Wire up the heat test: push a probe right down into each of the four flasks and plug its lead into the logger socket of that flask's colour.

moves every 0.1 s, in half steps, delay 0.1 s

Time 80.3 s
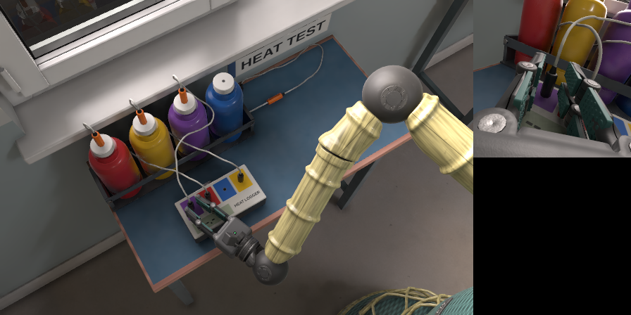C566 R481776334423504564564500577033e583697371

R590456483475512478507e559452540
R600452513466516475500e585454560
R601452540461520476504
R587458559459526482500
R574468569460532486500
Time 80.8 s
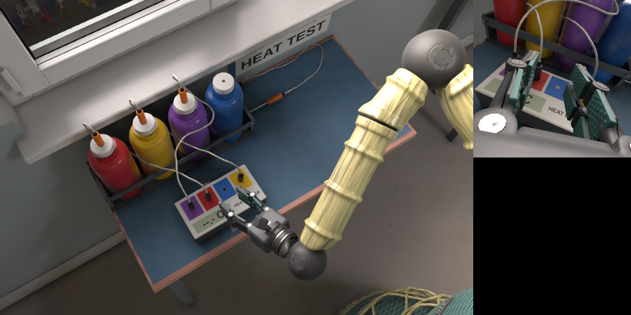C566 R507764339438540568576508564045e606687387

R560480574464534487500
R551488575465538490504
R541494574467540492500
R535496575469542493500
R528500575471542494500
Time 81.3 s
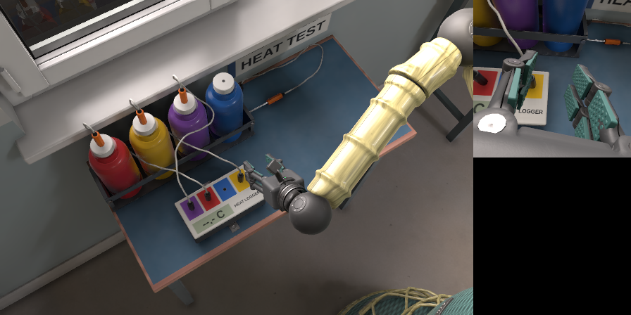C566 R520760359467567567594516530049e624691400

R526502574471542494500
R524504576470542495500
R520506575471542498500
R518510574471542500500
R517510576471544500500
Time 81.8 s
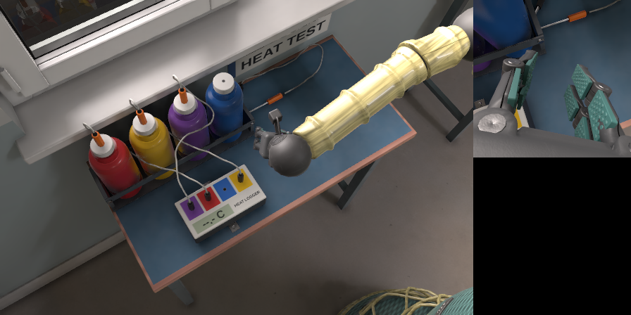C566 R526762380495585552598515485049e635699406

R516510575473542500500
R516512575472542502500
R515514577471542506500e534540520
R515514577471540508500e536544521
R516518580472540511500
